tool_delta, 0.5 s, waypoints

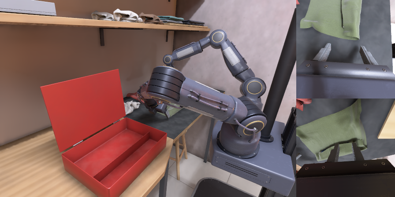R 175 390 1071, 15 97 -21, 81 0 59, 34. L 86 441 855, 39 77 50, 81 -3 -59, 80. Base. Camera 471, 1 38 93, 100 -2 0

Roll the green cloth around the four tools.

R519508504498499493500 L535478496514471463490 B500500500
